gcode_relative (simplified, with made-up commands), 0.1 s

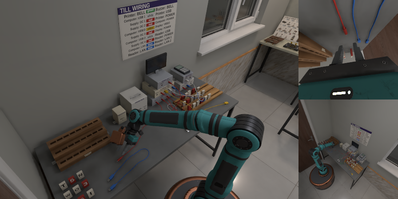R 395 425 878, -28 60 -75, -90 -44 -1, 30. Camera -261 519 1807, 71 -29 -64, -38 -93 0

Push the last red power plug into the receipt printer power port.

G91 G1 X-0.4 Y0.2 Z-4.3
